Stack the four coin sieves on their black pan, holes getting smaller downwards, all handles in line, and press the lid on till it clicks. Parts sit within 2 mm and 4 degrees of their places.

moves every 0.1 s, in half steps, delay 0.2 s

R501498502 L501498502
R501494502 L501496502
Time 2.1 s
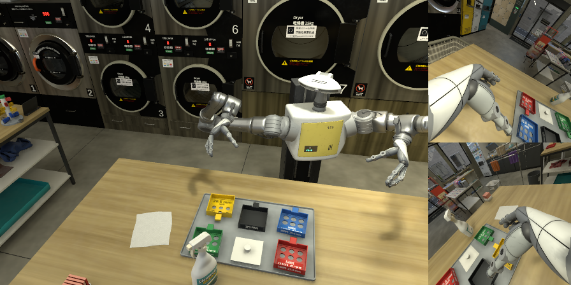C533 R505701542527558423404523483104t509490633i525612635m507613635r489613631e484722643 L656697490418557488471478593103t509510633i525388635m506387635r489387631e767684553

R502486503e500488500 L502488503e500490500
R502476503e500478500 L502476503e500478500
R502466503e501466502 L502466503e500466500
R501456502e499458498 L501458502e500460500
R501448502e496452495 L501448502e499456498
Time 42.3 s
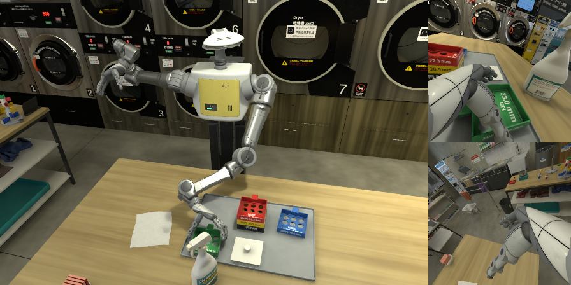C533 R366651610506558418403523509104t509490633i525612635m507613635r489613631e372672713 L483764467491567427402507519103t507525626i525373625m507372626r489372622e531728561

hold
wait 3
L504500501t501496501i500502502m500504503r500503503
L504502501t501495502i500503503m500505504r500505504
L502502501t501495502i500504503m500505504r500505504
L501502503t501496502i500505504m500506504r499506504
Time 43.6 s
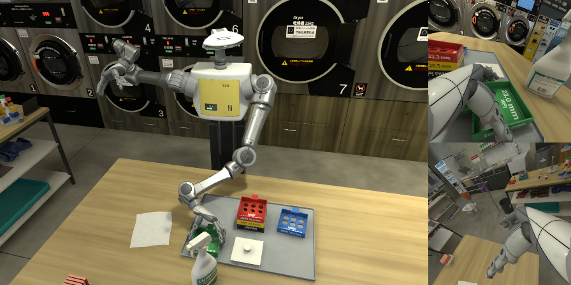C533 R366651610506558418403523509104t509490633i525612635m507613635r489613631e372672713 L483766467491567427402507519103t508519628i525381631m507382633r489380628e531727561

Li500508502m500499499
hold
Lt500493502i499504501m500504501r500501500
Lt500486505i499507503m500507502r500502501
Lt499482505i499511503m500508501r500503501
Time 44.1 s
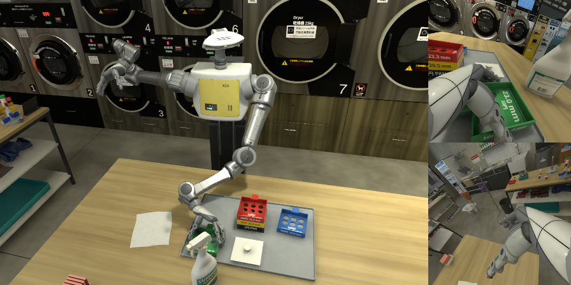C533 R366651610506558418403523509104t509490633i525612635m507613635r489613631e372672713 L483766467491567427402507519103t507522626i526388635m507384634r489380628e531727561

Lt499486504i499513503
Lt499486503i498512503m500512501r500503501
Lt498488502i498503500m501515502r500505502
Lt498488502
L502498501t498489502m501516502
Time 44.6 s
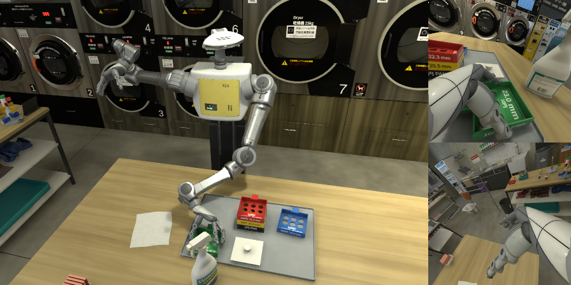C533 R366651610506558418403523509104t509490633i525612635m507613635r489613631e372672713 L483766467491567427402507519103t508514630i526395637m506383634r489380627e531727561

L502482501t497489502
L502460501t497489502
L504436501t497488502r501505502
L507422504t497488501i498502500
L512408508500502500500t497488501
L523404512t496489501r501506502e530490479
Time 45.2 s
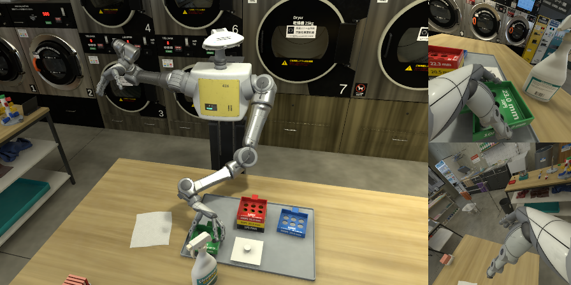C533 R366651610506558418403523509104t509490633i525612635m507613635r489613631e372672713 L483759467491568427402507519103t508515630i526396637m506384635r488381628e533727559

L547414524501500498500t496489501e548498483
L567428538501500496500t496489501e564512492
L581446547501502496500t496489501e573522502
L586458551501502496500t496489501e572528512
L589466554503502497500t495489501e555542536
